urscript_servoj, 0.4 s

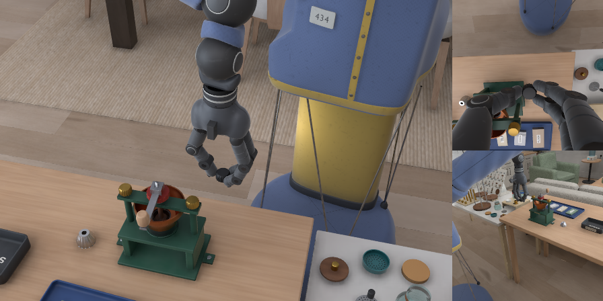R joints 124 31 -112 121 -72 23 83, 635 -103 179, -1 0 -100, -7 100 0, 19, tips 0 -21 177, 15 20 178, -15 21 178. Torso joints 526. Camera 1332 227 925, -68 -31 -67, -41 91 0
servoj([2.1668, 0.5482, -1.9627, 2.1073, -1.2600, 0.4009, 1.4505])
rq_move(224)
set_thumb([0.000, -0.021, 0.177])
set_index([0.015, 0.020, 0.178])
set_middle([-0.015, 0.021, 0.178])
set_torso([0.526])

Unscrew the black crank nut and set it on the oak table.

servoj([2.1203, 0.5300, -2.0262, 2.1302, -1.1874, 0.3174, 1.5518])
rq_move(248)
set_thumb([0.000, -0.009, 0.172])
set_index([0.015, 0.011, 0.175])
set_middle([-0.015, 0.012, 0.175])
